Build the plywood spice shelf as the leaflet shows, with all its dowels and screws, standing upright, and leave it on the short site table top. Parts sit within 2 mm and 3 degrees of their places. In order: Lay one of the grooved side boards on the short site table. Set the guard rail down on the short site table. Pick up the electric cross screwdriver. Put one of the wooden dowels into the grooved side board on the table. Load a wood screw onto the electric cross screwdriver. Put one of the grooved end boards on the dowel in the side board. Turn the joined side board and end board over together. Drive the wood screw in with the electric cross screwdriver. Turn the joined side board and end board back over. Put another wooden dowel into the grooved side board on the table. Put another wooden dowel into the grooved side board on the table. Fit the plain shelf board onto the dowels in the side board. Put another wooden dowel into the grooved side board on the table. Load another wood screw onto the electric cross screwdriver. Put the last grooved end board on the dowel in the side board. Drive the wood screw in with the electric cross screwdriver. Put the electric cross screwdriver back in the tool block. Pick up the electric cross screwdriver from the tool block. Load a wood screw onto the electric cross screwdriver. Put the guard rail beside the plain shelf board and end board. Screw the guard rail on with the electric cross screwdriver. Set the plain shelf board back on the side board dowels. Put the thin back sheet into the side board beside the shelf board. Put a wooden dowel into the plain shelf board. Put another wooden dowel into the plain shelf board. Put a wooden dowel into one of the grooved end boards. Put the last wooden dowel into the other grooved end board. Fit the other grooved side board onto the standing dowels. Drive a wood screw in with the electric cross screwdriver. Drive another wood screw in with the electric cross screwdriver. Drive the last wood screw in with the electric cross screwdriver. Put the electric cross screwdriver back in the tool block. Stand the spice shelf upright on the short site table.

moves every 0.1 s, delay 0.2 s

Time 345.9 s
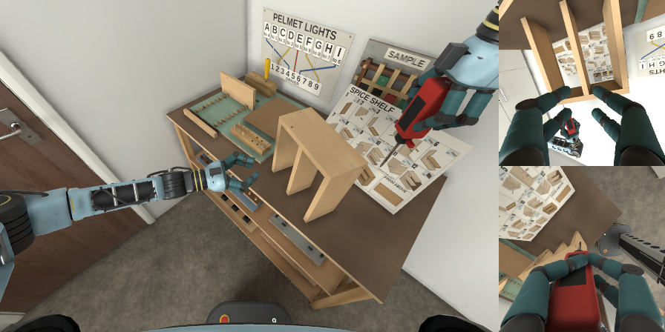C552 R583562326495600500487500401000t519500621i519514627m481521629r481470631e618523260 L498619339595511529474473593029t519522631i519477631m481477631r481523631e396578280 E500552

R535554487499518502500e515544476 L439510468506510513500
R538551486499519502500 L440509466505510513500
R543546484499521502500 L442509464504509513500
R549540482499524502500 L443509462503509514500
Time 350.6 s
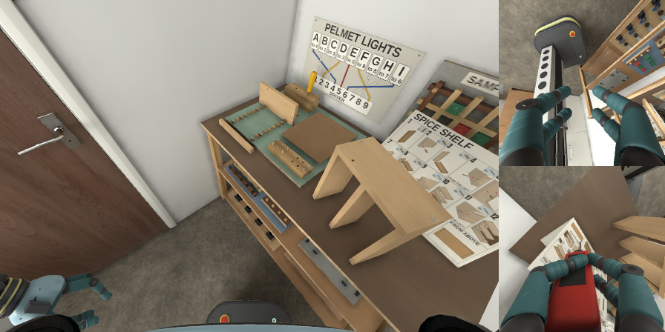C552 R669590299478597508402478502000t519500621i519513627m481521629r481470631e627551242 L414636259559581498527482595029t519522631i519477631m481477631r481523631e382542202 E500552

B557546536
B557546536
L499500499 B556546536
B554545535
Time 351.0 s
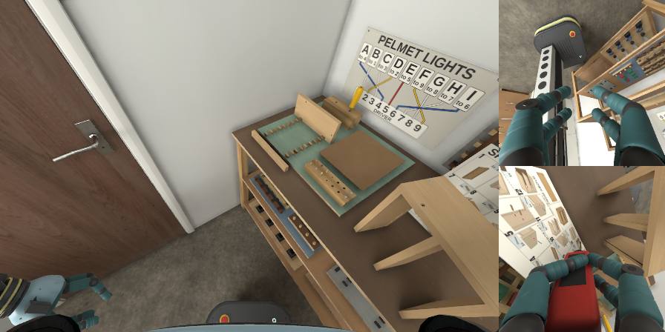C552 R669590299478597508402478502000t519500621i519513627m481521629r481470631e627551242 L414636259559581498527483595029t519522631i519477631m481477631r481523631e382542202 E500552

B553543534
B550540532
B547537530
B543534527
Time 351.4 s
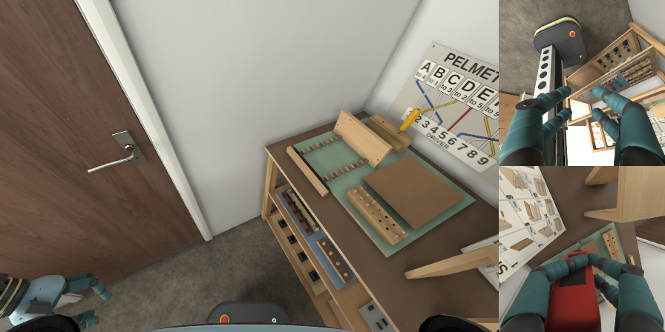C552 R670590299479597508402478502000t519500621i519513627m481521629r481470631e628551242 L415636259559581498527483595029t519522631i519477631m481477631r481523631e383542201 E500552

B538531524
B533526521
B527522518
B522517514
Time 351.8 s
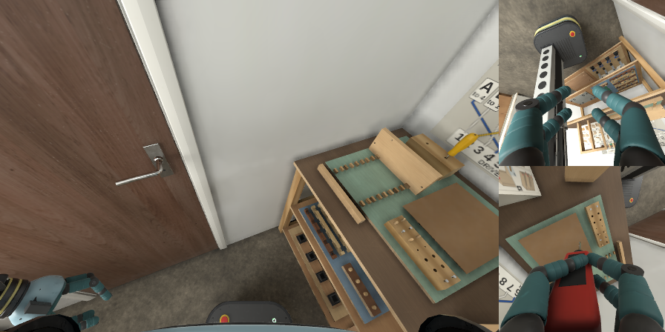C552 R670590299479597508402478502000t519500621i519513627m481521629r481470631e628551241 L415636259559581498527483595029t519522631i519477631m481477631r481523631e383542201 E500552

B515512510
B509506505
B505501503
B508494506
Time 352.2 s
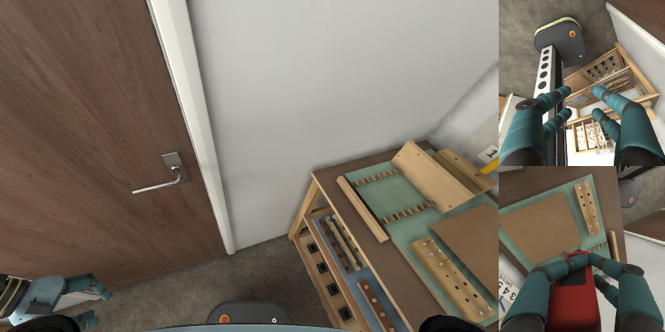C552 R670589299479597508402478502000t519501621i519513627m481521629r481470631e629551241 L415636259559580498527483595029t519522631i519477631m481477631r481523631e383542201 E500552

B516485514
B527477522
B537470529
B544464534
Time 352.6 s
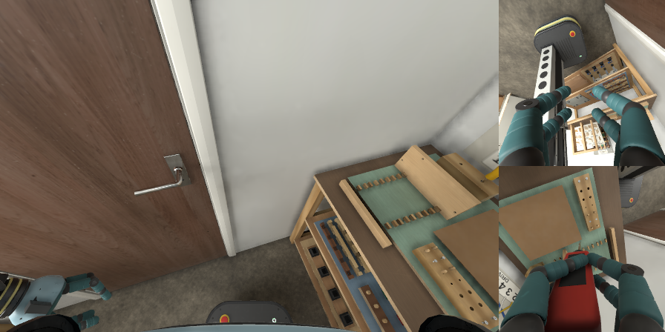C552 R670589300479597509402479502000t519501621i519513627m481521629r481470631e629551244 L415636260559580498527482595029t519522631i519477631m481477631r481523631e384542204 E500552

B548461538
B550460540
B549460540
R497496498500500500500 L497501499500500500500 B546462537
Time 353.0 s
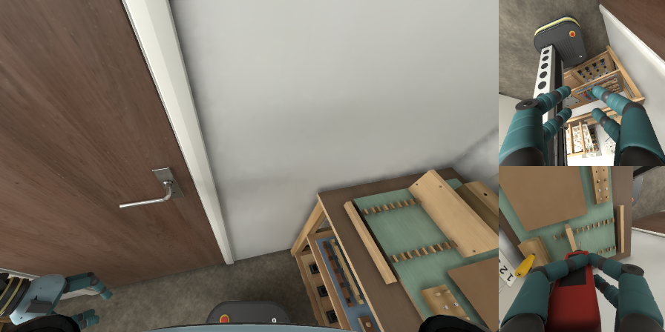C552 R669590299478597508402478502000t519501621i519513627m481521629r481470631e628551242 L415636259559581498527483595029t519522631i519477631m481477631r481523631e382542202 E500552

B541466533
B534472527
B525479520
B515488512
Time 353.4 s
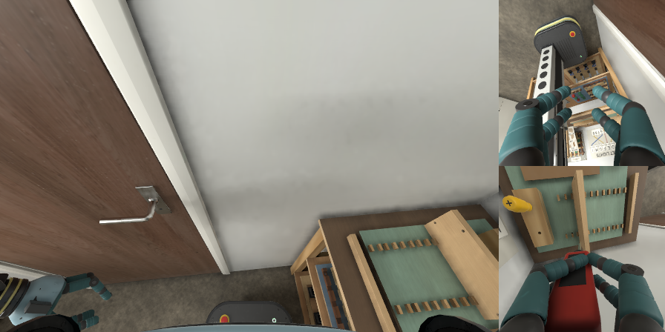C552 R669590299478597508403478502000t519501621i519513627m481521629r481470631e627551242 L414636259559581498527483595029t519522631i519477631m481477631r481523631e382542202 E500552

R496496495
L497500496
hold
hold
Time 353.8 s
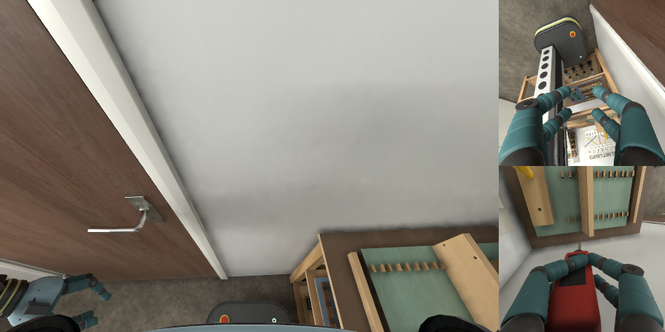C552 R669590298478597508403478502000t519501621i519513627m481521629r481470631e626551240 L414636258559581498527483595029t519522631i519477631m481477631r481523631e381542200 E500552

hold
hold
hold
hold
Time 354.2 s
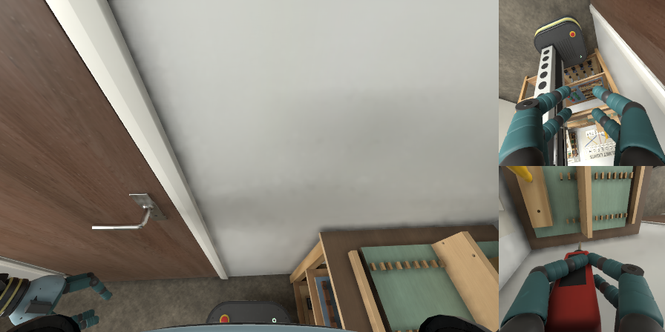C552 R670589299478597508402478502000t519501621i519513627m481521629r481470631e628551243 L415636259559581498527482595029t519522631i519477631m481477631r481523631e383542203 E500552

hold
hold
hold
hold
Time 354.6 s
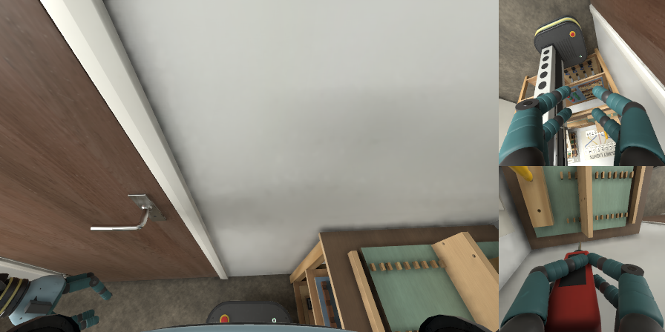C552 R669590299478597508403478502000t519501621i519513627m481521629r481470631e628551242 L415636259559581498527483595029t519522631i519477631m481477631r481523631e382542202 E500552

E495500
E477500
E447499
E412497
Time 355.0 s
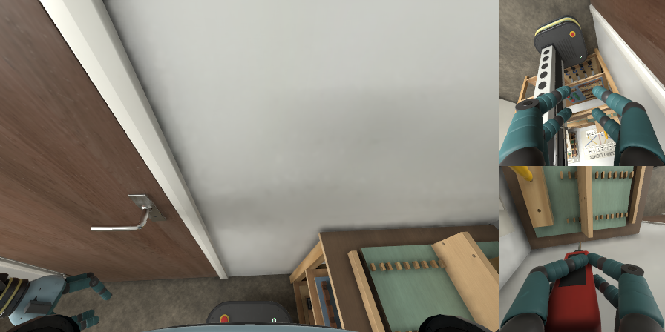C552 R669590299478597508402478502000t519501621i519513627m481521629r481470631e628551242 L414636259559581498527483595029t519522631i519477631m481477631r481523631e382542202 E500552

E382496
E362495
E355495
E361496
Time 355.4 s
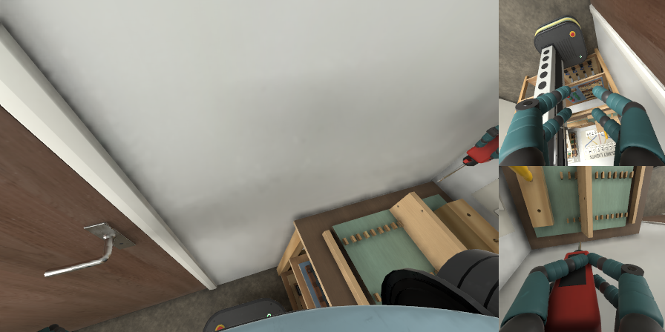C551 R642590347477597501406478473000t519501621i519513627m481521629r481470631e619551280 L411636232557581516497483598029t519522631i519477631m481477631r481523631e397542168 E483551

E380496
E411497
E447498
hold
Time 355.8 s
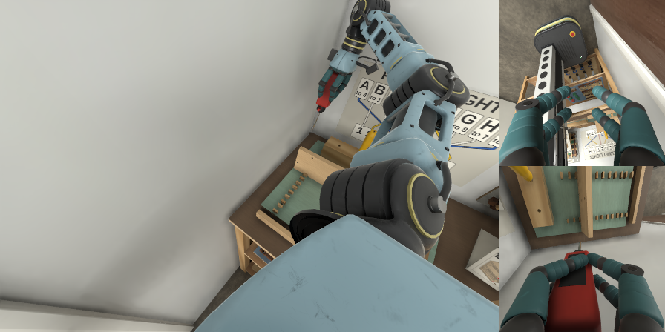C550 R554590406480597488438478425000t519501621i519513627m481521629r481470631e572551338 L426637182538581545443483580029t519522631i519477631m481477631r481523631e451543121 E449550

hold
hold
hold
hold
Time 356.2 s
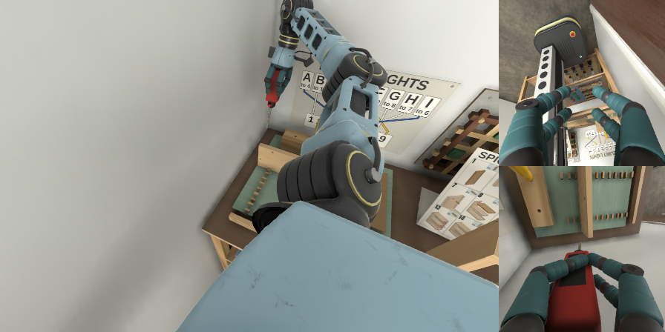C550 R522590412483597484452478415000t519501621i519513627m481521629r481470631e552551349 L436637169530581551429483569029t519522631i519477631m481477631r481523631e472543114 E438550

hold
R511501501502500499500
R523505504504501497500
R539512508508502495500
R551517511510502494500
R558523513511502493500
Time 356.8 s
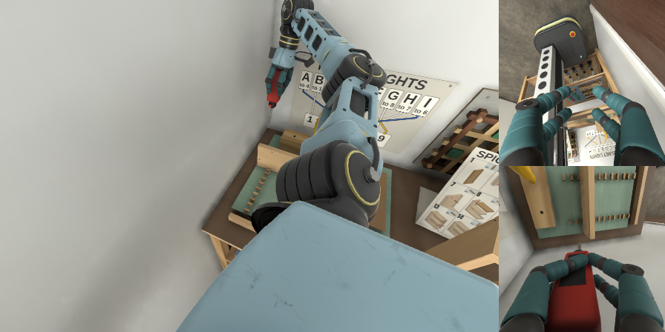C550 R524591413484598486452480415000t519501621i519513627m481521629r481470631e553552348 L437637169530581551429483568029t519522631i519477631m481477631r481523631e472543113 E438550

R557526513511502493500
R546530510509501494500
R532532507507501495500
R518528503e506510495
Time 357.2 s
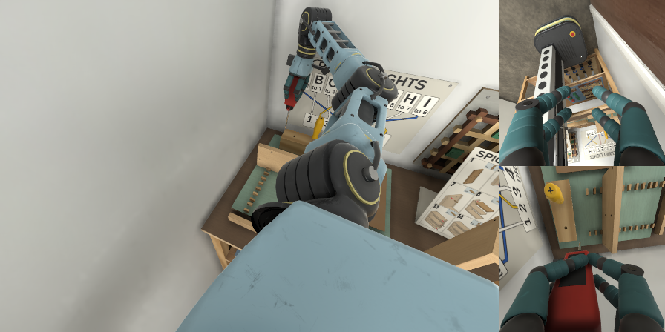C550 R540598418489599496449491414000t519501621i519513627m481521629r481470631e559557345 L437637169529581551429483568029t519522631i519477631m481477631r481523631e472543113 E438550

R508521501
R502511499
hold
hold
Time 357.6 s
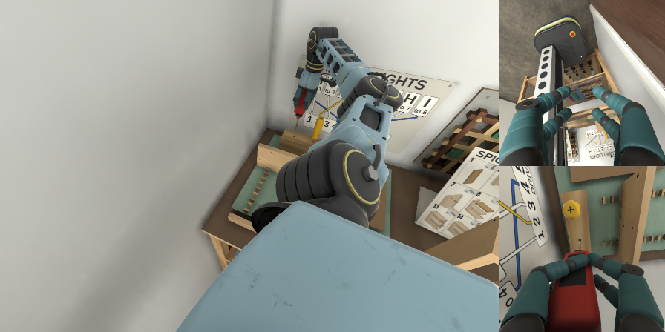C550 R551609421495600503448500414000t519501621i519513627m481521629r481470631e561560343 L437637169529581551429483568029t519522631i519477631m481477631r481523631e472543113 E438550

hold
R499502499
R499506499
R499508499
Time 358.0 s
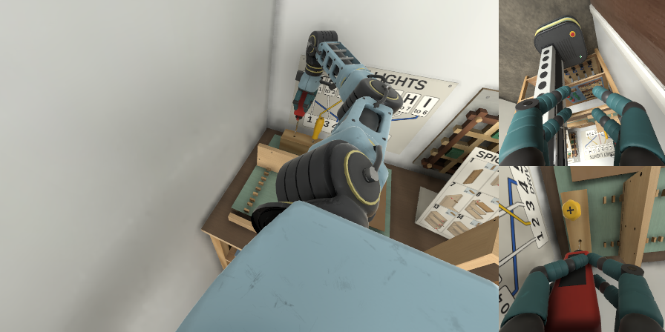C550 R551611421495600504448500414000t519501621i519513627m481521629r481470631e562561342 L437637169529581551429483568029t519522631i519477631m481477631r481523631e472543113 E438550

R500507499
R500507499501500500500
R500505499
R499503498
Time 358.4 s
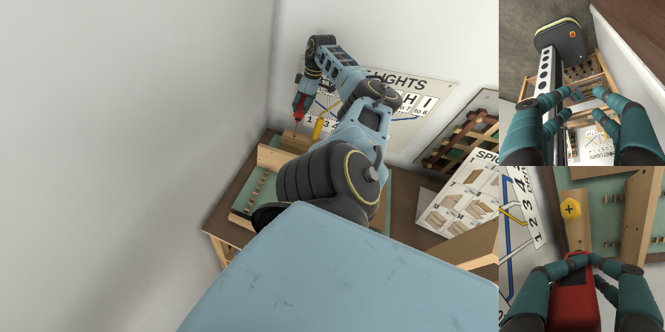C550 R551614421495600504448500415000t519501621i519513627m481521629r481470631e562561342 L437637169529581551429483568029t519522631i519477631m481477631r481523631e472543113 E438550

hold
hold
R500498499
hold
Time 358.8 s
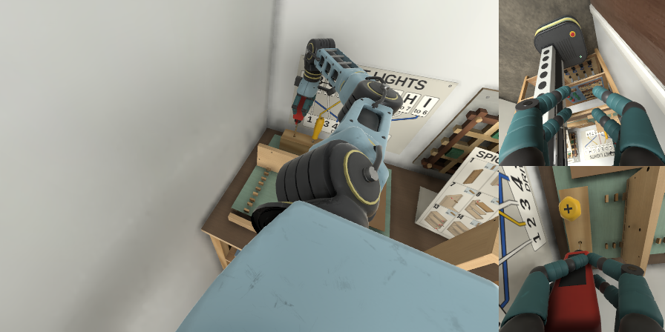C550 R551616421495600504448501414000t519501621i519513627m481521629r481470631e562561342 L437637169529581551429483568029t519522631i519477631m481477631r481523631e472543113 E438550

R500499499
R500502499
R500507498
R500514498
R500519498
R500522499
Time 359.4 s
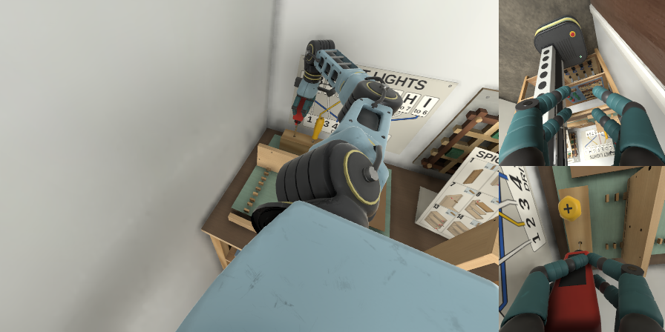C550 R551617421495600504448501414000t519501621i519513627m481521629r481470631e562561342 L437637169529581551429483568029t519522631i519477631m481477631r481523631e472543113 E438550

R500523499
R500519499
R500513499e498504500
R500507499e498504501
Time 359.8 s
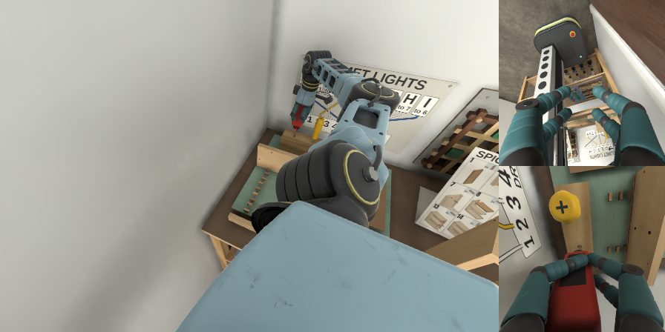C550 R551624421495600504448501414000t519501621i519513627m481521629r481470631e561562343 L437637169529581551429483568029t519522631i519477631m481477631r481523631e472543113 E438550

R500504499
hold
hold
hold
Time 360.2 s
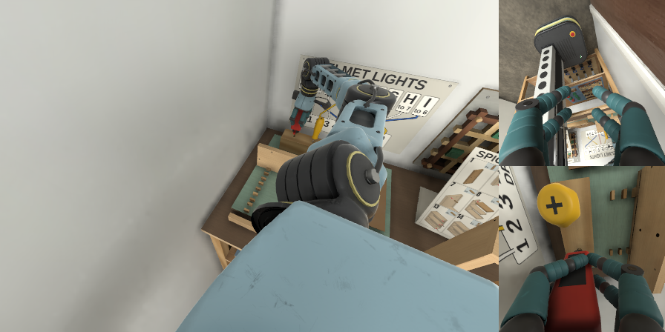C550 R551630421495600504448501415000t519501621i519513627m481521629r481470631e561563343 L437637169529581551429483568029t519522631i519477631m481477631r481523631e472543113 E438550

R500500499t499509494i500459466m500451461r500559456
Rt499499500i500470480m500461476r500549472
Rt499478509i500498499m500490497r500520494
Rt499463511i500522504m500515502r500494500
Rt499460510i500527504m500519502r500491500
Rt499464503i500529502m500521501r500490500
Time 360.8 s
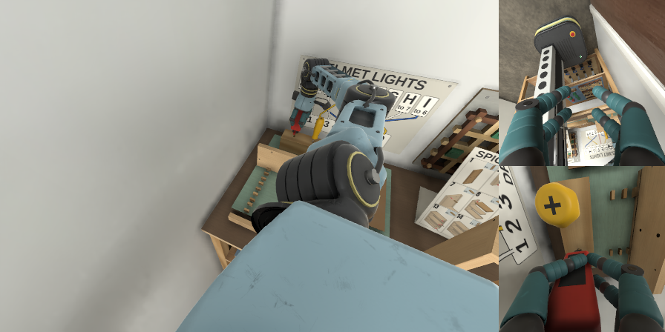C550 R551630421495600504448501414000t520499621i519514627m481521629r481470631e560563343 L437637169529581551429483568029t519522631i519477631m481477631r481523631e472543114 E438550

Rt499483499i500515500m500512500
R499499499t500498500i500504500m500504500r500497500
Rt500505500m500499500r500501500
Rt500506500i500498500r500501500
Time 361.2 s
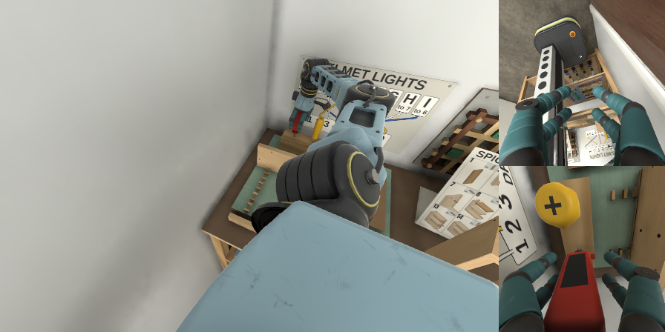C550 R551630421495600504448501414070t518455631i519541631m481540631r481461631e560563343 L437637169529581551429483568029t519522631i519477631m481477631r481523631e472543114 E438550

Rt500504500
Ri500499500
hold
hold
